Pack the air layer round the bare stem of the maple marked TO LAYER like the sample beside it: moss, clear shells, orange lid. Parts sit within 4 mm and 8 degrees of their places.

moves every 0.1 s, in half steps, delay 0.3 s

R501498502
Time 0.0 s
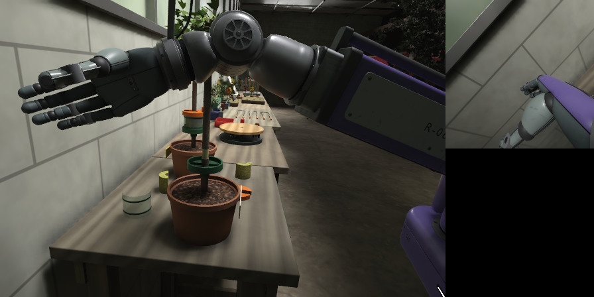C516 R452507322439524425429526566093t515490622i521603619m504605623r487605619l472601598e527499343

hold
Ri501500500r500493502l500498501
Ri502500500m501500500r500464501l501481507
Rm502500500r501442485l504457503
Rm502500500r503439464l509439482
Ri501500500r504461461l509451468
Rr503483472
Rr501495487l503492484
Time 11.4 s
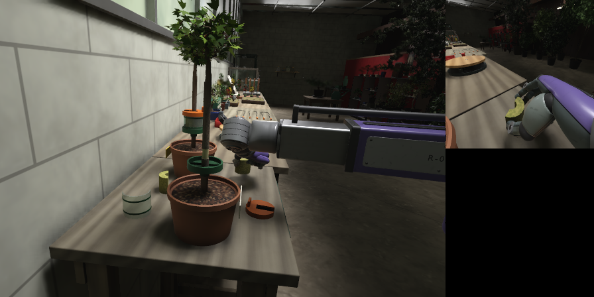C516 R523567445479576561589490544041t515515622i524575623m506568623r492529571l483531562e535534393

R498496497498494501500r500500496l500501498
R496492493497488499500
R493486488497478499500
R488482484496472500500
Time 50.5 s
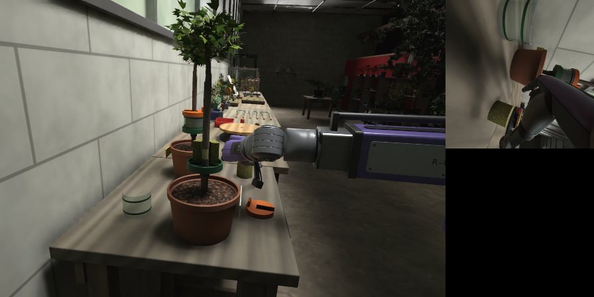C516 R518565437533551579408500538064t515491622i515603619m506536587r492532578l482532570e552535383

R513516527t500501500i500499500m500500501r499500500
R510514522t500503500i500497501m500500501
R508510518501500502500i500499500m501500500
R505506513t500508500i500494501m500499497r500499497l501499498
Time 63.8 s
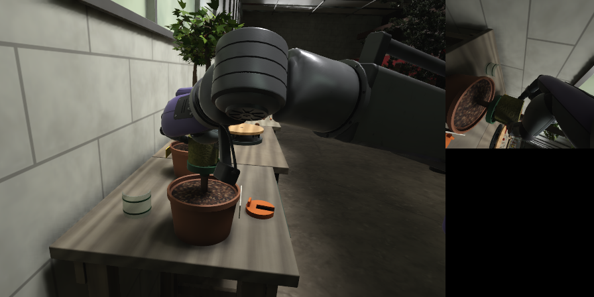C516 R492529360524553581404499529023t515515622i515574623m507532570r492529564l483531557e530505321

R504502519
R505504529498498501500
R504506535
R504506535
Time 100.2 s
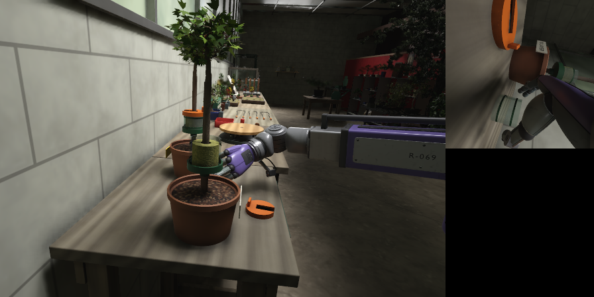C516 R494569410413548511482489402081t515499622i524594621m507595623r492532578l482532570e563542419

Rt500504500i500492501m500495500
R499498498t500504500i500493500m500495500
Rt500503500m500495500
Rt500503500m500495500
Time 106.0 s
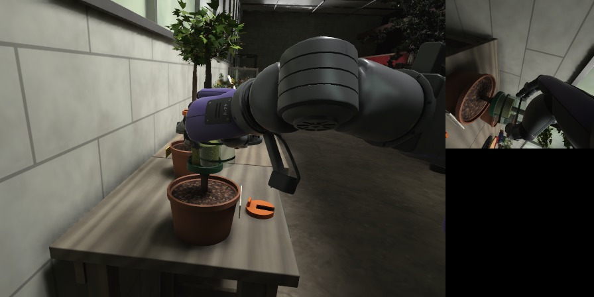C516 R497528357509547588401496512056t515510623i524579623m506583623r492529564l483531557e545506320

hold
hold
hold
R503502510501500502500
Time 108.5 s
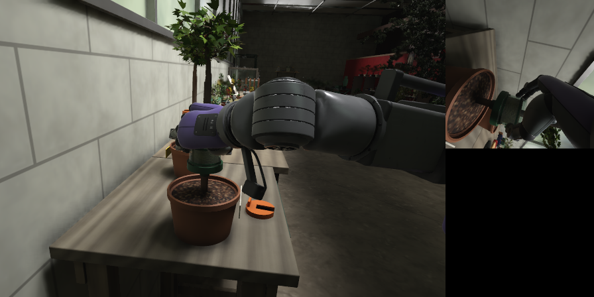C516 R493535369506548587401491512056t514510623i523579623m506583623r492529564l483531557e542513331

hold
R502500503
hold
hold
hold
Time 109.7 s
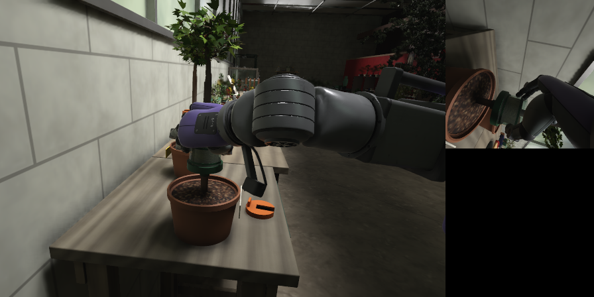C516 R493535370506549587401491512059t514509623i524581623m506584623r492529565l482531557e542513331

R500488468t501493500i500510500m500508500r500500505l500500506
R501484449t501492499i500512499m500510500r499501510l500500505
R508484442496500498500t501491499i500512498m500511500l500501509
R536492442486498492500t500490499i500511497m500511499r500502506l500501507
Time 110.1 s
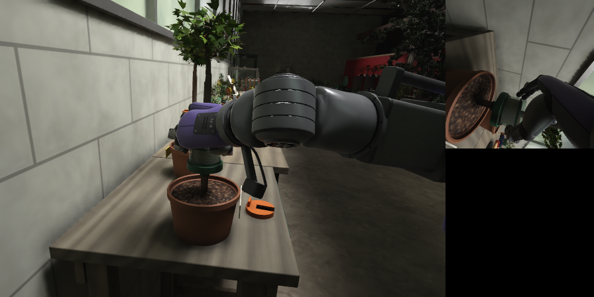C516 R493535367506549587401491512065t514506623i523584623m506587623r492529565l482531557e542513330

R568502454476498486500t500491500i500509498m500509500r500502504l500502507
R586508473468500481500t500495500m500505500r500501503l500501502
R588512493467502480500l500501502
R584514514466504478500l500500502
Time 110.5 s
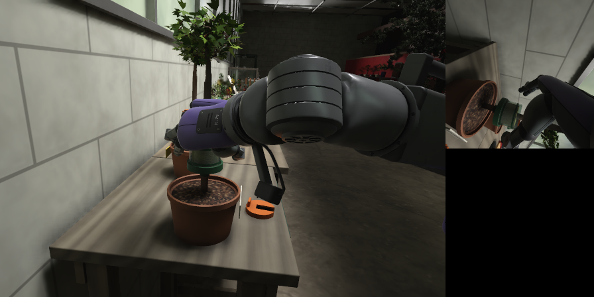C516 R497533356507554584401495511090t515494622i523599621m506601623r492530575l482531566e543509322

R578516531466506478500l500500503
R567518549465508476500l500500502
R559518558466510478500
R550516566466510478500
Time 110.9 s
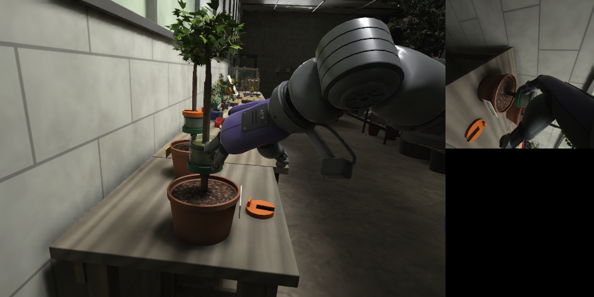C516 R514536354516570570401512512093t515491622i523602619m506604623r491531578l482532569e556503325

R545518571466510478500
R538520573467510480500
R531520574467510480500
R523522572467510480500
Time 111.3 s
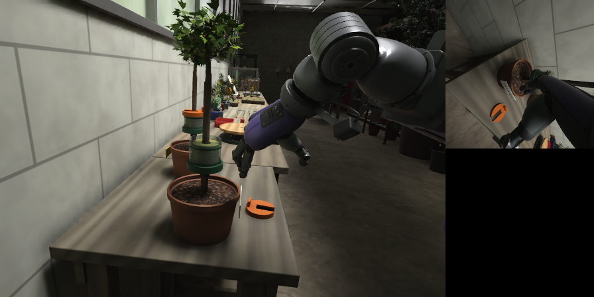C516 R526541365532580551405529513093t515491622i523602619m506604623r491531578l482532570e560499341

R518522571467510482500
R508524567466512485500
R501526562465512488500
R492530558464510490500
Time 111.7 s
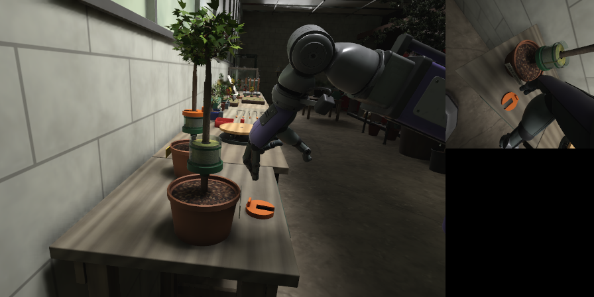C516 R533545378546584529411545510093t515491622i523602619m506604623r491531578l482532570e559497361

R489530553463510496500
R483528547463510500500
R480528542464508505500
R479528535464508509500
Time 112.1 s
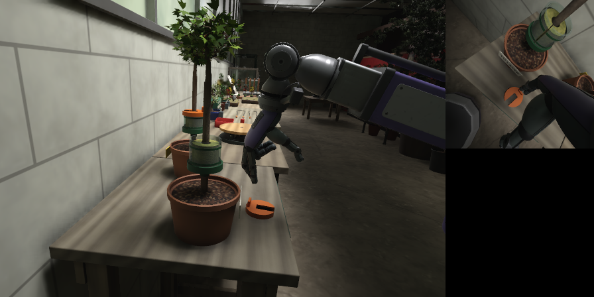C516 R533551390554584504416554504093t515491622i523602619m506604623r491531578l482532570e553500382

R481526532463508512500
R486524529463508517500
R492524526465510520500
R496524521469510522500
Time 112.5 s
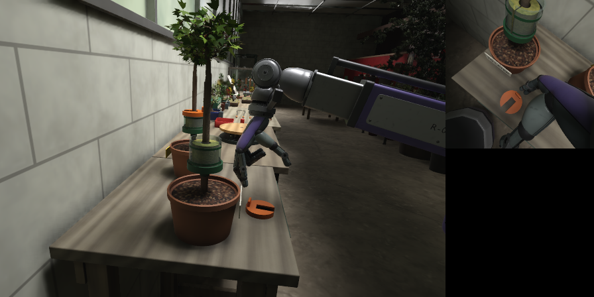C516 R528557396550584479414551495093t515491622i523602619m506604623r491531578l482532570e550506401

R498522520470508524500
R501520518471508526500
R506520518471508526500
R509518516474510527500
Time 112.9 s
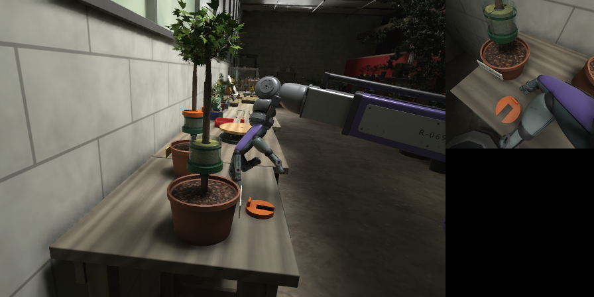C516 R526562400537582456407536490093t515491622i523602619m506604623r491531578l482532570e554515415

R510518517474510527500
R512518516474510527500
R514518517474508527500
R513514515476508526500
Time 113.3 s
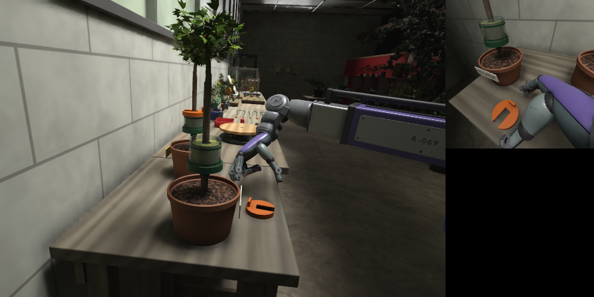C516 R526566403519577439402516490093t515491622i523602619m506604623r491531578l482532570e563525424

R512512514479508524500
R510508510483506519500
R508506507488504511500
R504502502494502506500
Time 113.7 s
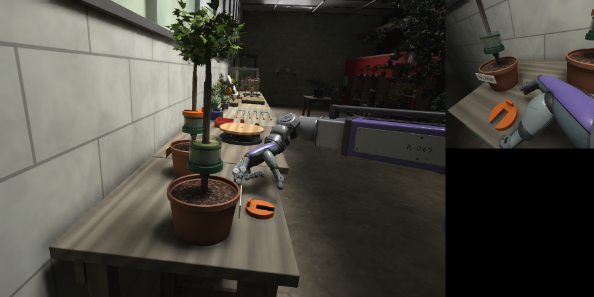C516 R528569406502566425400497495093t515491622i523602619m506604623r491531578l482532570e572536430

hold
hold
hold
hold
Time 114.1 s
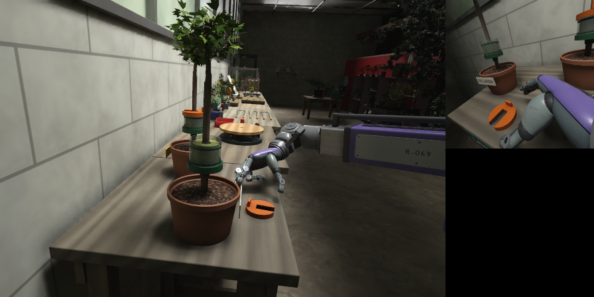C516 R528570407494561421401488498093t515491622i523602619m506604623r491531578l482532570e577543432

hold
R501498497
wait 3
R502510487t500502500i500499501m500499500
R501520474t500505500i500496501m500496500
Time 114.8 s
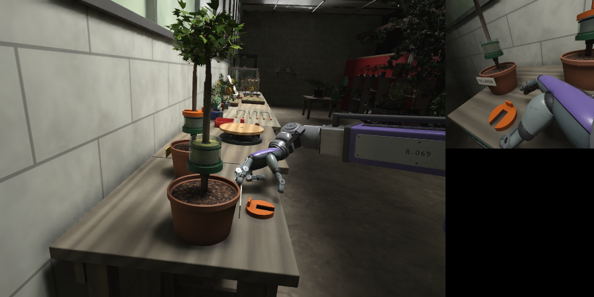C516 R528570407495561421401489498093t515491622i523602619m506604623r491531578l482532570e577543432

R499524466t500505500
R499524466t500505500i500497501m500496500
R499522470t500505500i501500500m500496500
R499518475t500505500m500495500
R500512484t500505500i500497501m500495500
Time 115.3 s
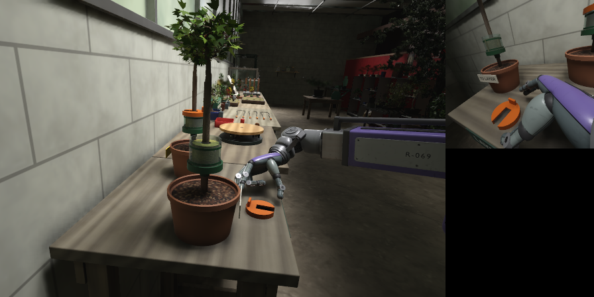C516 R528573403495561421401489498090t515495622i523599620m506601623r491531578l482532570e577545428

R501506490t500505500m500495500
Rt499505500i500496501m500495500
Ri500496501m500495500
Rt498504500i500496501m500495500
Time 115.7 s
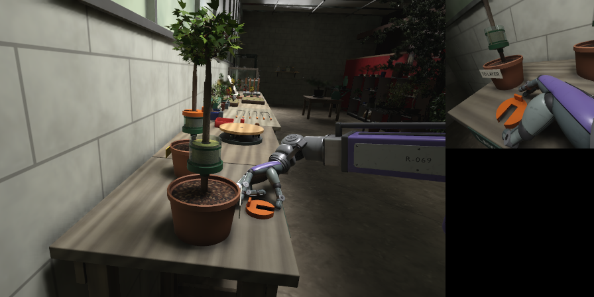C516 R528577397495561421401489498082t516500622i524598621m506596623r491531578l482532570e577548424

Rt498504500i500496501m500495500
Ri500495501m500495500
Rt498503500i500495501m500495500
Rt498503500i500496500m500495500
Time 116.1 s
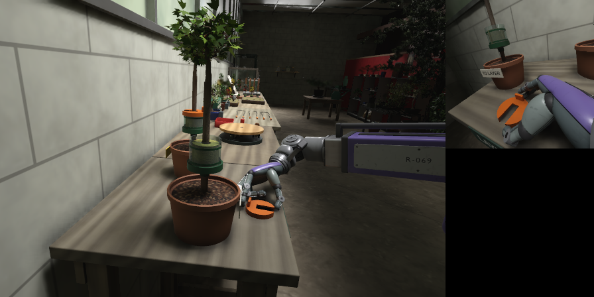C516 R528577397495561421401489498072t517504622i524593622m506590623r491531578l482532570e577548424

Rt498499500i500497500m501500500
Ri500497500m500501500
Ri500495500
Ri500495500
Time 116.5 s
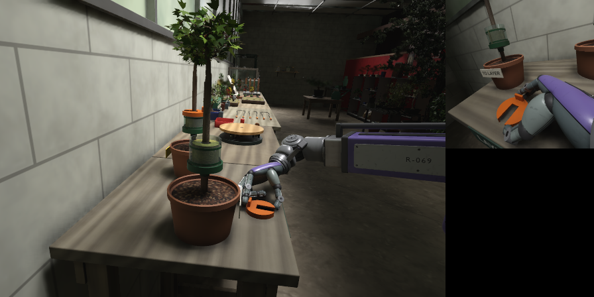C516 R528577397495561421401489498065t517506622i524587623m506585623r491531578l482532570e577548424

Rt498503500i500499500m500498499
Rt498509500i500498500m500496499r500499497l501500499
Rt498514499i499496500m500494499r500499496l501499496
R500492500i499494500r500499496l502499496
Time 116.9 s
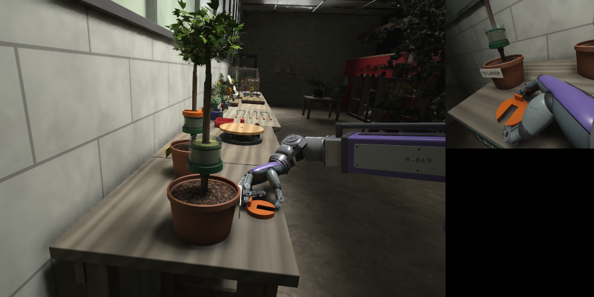C516 R528577397495561421401489498065t517505622i524584623m506586623r491531578l482532570e577548424

R500484500t499513499i499491500m500492499r500499496l502499496
R500478500m500491499r500499496l502500496
R502476499t501512499r500499496l501499496
R502484499r500499496l501499496
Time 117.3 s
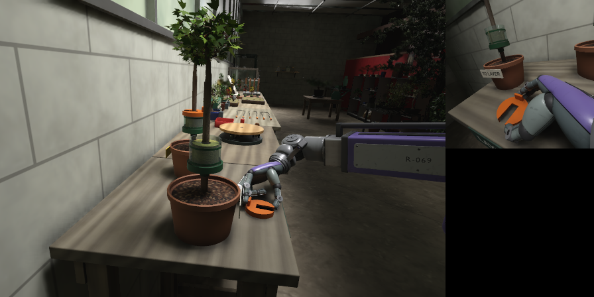C516 R528577397495561421401489498061t516508622i524585623m506585623r491530575l483531566e577548424

Rt502513499r500499496l500499497
R501498502
Rm500493499r500499496l500501498
hold
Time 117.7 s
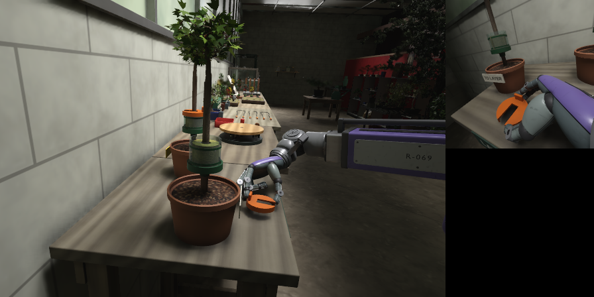C516 R528573397495561421401489498061t516508622i524584623m506584623r492529570l484530560e577545423

Rr500500496
R500496500l500501499
R491484505
R484468512498500501500r500500497
R471448521497500502500
R459432526496500505500
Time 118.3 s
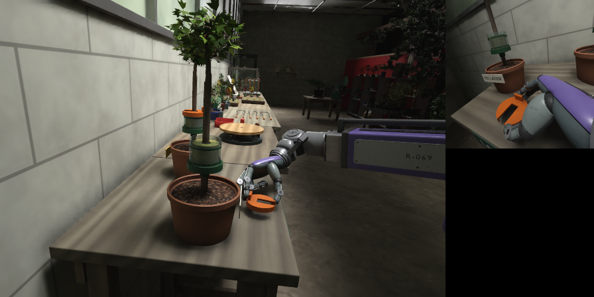C516 R528573397495561421401489498061t517508622i524584623m506584623r492528567l483531557e577545424

R446418527496500505500
R437412523496500505500
R429416513495502503500
R421420504495502503500
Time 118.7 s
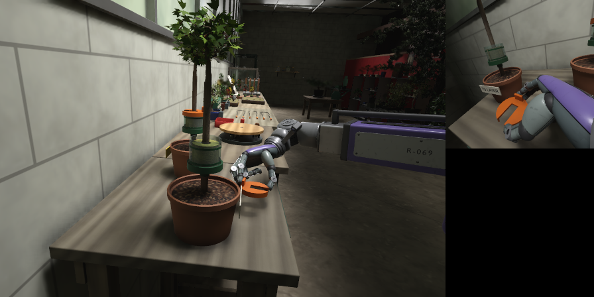C516 R522564401494560420401487498061t517508622i524584623m506584623r492528565l483531557e572538428

R415424493
R413428486498502504500
R414430478498502504500
R416430470
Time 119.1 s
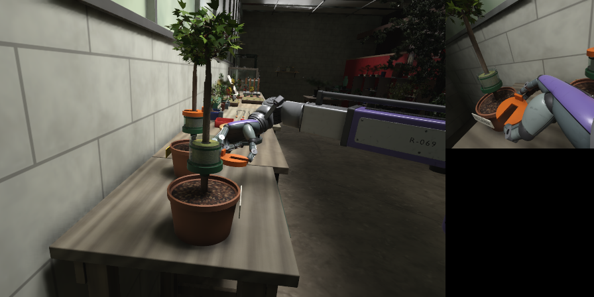C516 R508546404493558419401485499061t517508622i524584623m506584623r492528565l483531557e559526432

R422438457498498501500
R433446444500496500500
R456462435502490496500
R474476432504488495500
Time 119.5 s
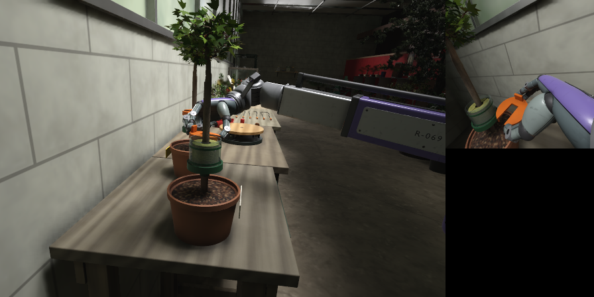C516 R490532400492557418401484499061t517508622i524584623m506584623r492528565l483531557e542514430

R489492437505484493500
R497498446507482492500
R500502461507484492500
R502502471506486494500
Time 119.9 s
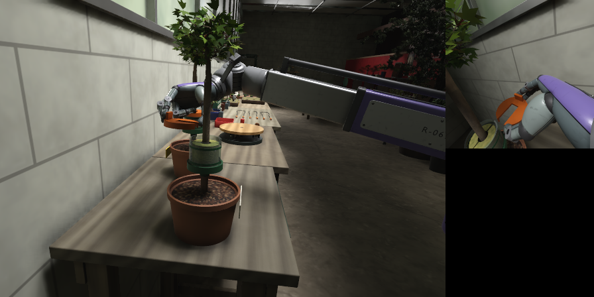C516 R479524388498558419401487492061t517508622i524584623m506584623r492528565l483531557e530506422

hold
hold
R504498500
hold
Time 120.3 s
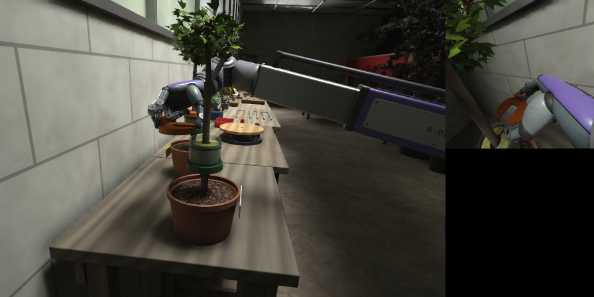C516 R479525379511562422402493481061t517508622i524584623m506584623r492528565l483531557e523504416

hold
hold
hold
hold
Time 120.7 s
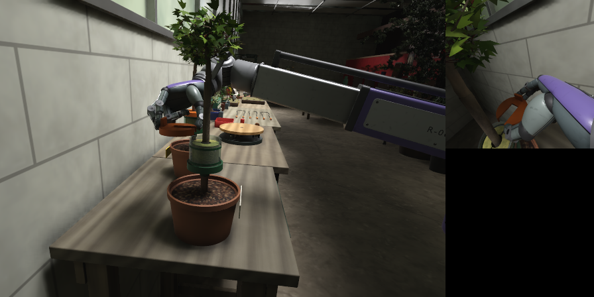C516 R479525378512562422402493480061t517508622i524584623m506584623r492528565l483531557e523503415

hold
R510498501501500495500
R517498502501500490500
R526496501499500487500t502513498r500501498
R531496501499500487500
R532498500499498487500
R531498498499498487500
R529498497499500487500
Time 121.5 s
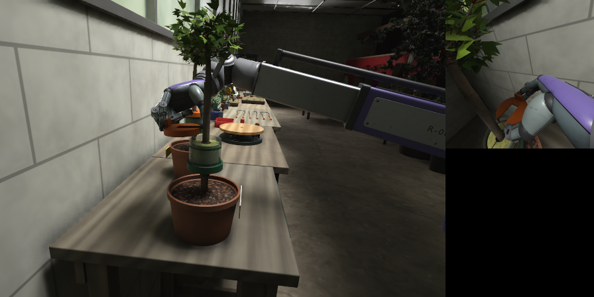C516 R482525378515561422402499480061t517508622i524584623m506584623r492528565l483531557e524502415

R524498498498500489500
R518502499499500494500
R512506500t499512498
R510506501
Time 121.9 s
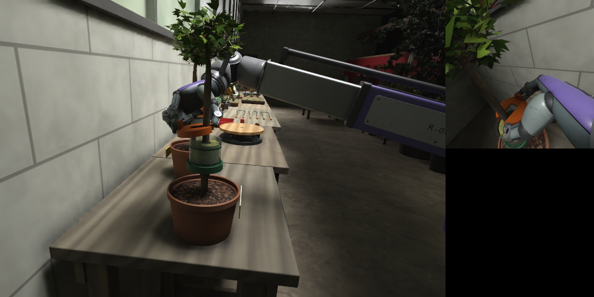C516 R488525378521559422402508480061t518508622i524584623m506584623r492529564l483531556e527501415

R510504501
R513500499501500502500
R516500500500500504500
R516500500501500509500
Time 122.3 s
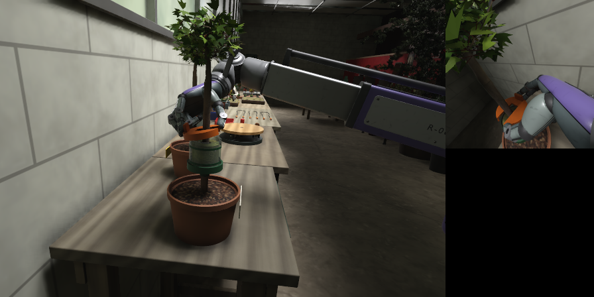C516 R491526377523558422403511480061t518508622i524584623m506584623r492529564l483531556e529502415

R512502500502500515500
R509504499503500517500
R507504500501500518500
R504504500500500516500
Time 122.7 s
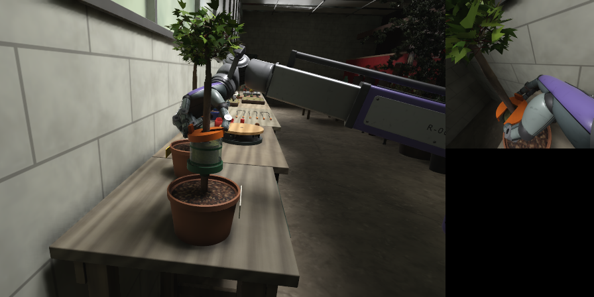C516 R493527377521559422402508480061t518508622i524585623m506584623r492529564l483531556e532503414

R504504500501500513500
R500504500502500511500
R498504501
R498502501500500504500
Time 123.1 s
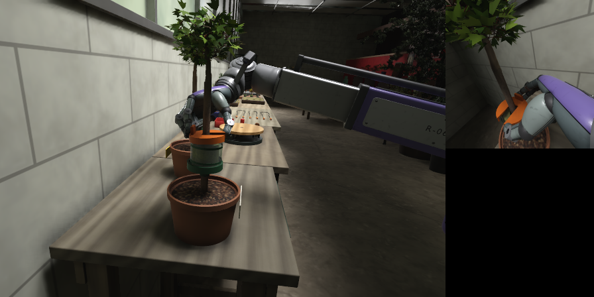C516 R494528377514562423402496480061t518508622i524585623m506584623r492529564l483531556e536506414

hold
Rt499512498i500491500
hold
hold
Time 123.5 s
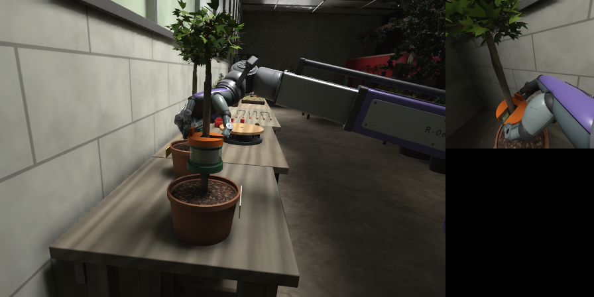C516 R493529377510563423402491480061t518508622i524585623m506584623r492529564l483531556e537507413

Rt499511499m500493500
R504498502t500505500i500496500m500497500r500500499
Rt501500500i499500500m500500499r500499500l499500500
Rt500499500i500501500m500501500r499500500l499500500
Ri500501500m500501500r500501500l501500500
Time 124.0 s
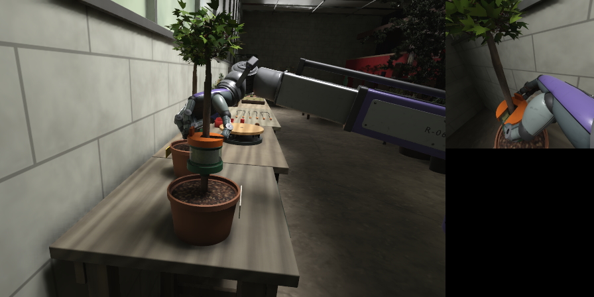C516 R493529377510563423402491480061t517508622i524585623m506584623r492529564l483531556e537507413

Rt500499500i500501500m500501500r500501500l501500500
R501496502t500498500i500502500m500502500
R501496506t500495500i500506500m500505500r500500502l500500502
R503492517t499493499i500508499m500508500r500500503l500500504
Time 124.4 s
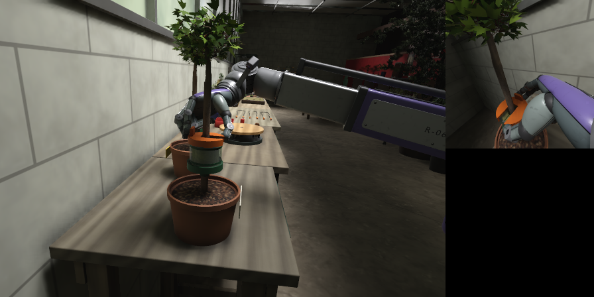C516 R493529377510563423402491480064t517507623i524586623m506586623r492529565l482531556e537507414

R505490529t498491499i500509498m500510500r500499506l500500507
R507486540i500507498m500509500r499501509l500500510
R505484545l500500505
R506482550r499502505
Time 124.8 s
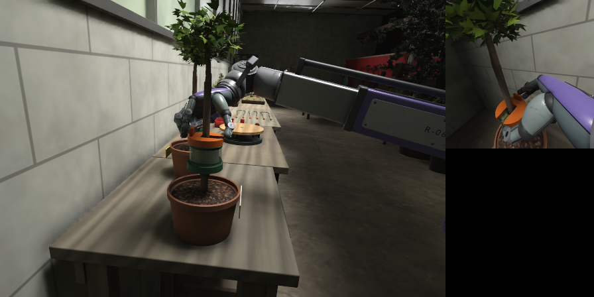C516 R493529379510563423402491480074t517502622i524592622m506591623r492529567l483531558e537507415

R506482554l500501502
R507480560r500501502l500501505
R507478565r500501502
R508478567l500501502
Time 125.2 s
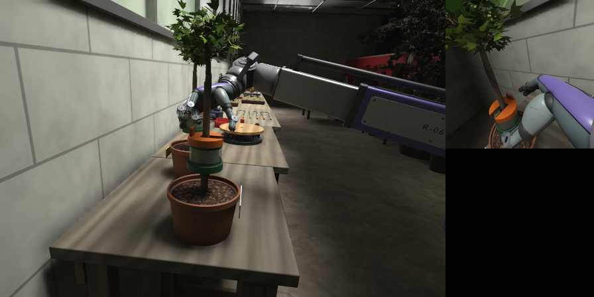C516 R494526387510563423402491480088t515496622i524599621m506599623r491530575l483531565e538504422

R509480564l500501502
R507484552
R505488536
R504494519l500500501
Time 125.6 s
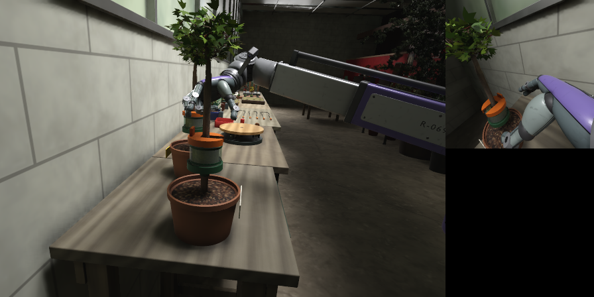C516 R495522400510563423402491480088t515496622i524599621m506600623r491531578l482532569e538501433

hold
hold
hold
hold
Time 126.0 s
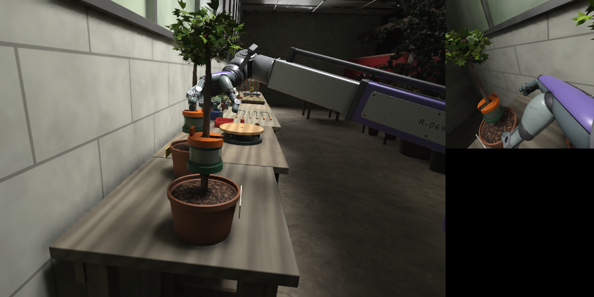C516 R496520408510563423402491480088t515496622i524599621m506600623r491532579l482533570e538499441

hold
hold
hold
hold
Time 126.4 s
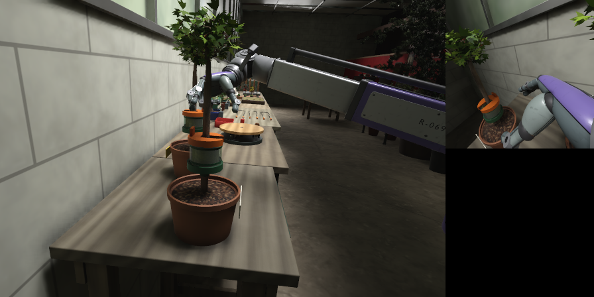C516 R496520408510563423402491480088t515496622i524599621m506600623r491532579l482532570e538499441

hold
hold
hold
hold
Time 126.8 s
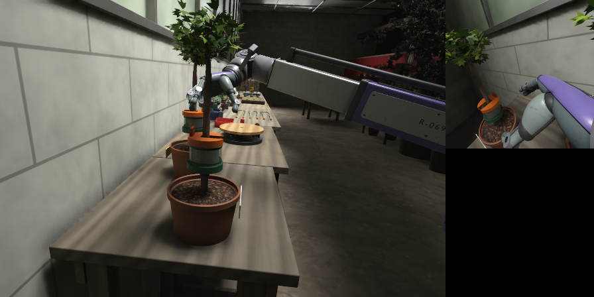C516 R496520408510563423402491480088t515496622i524599621m506600623r491532579l482532570e538499441

done
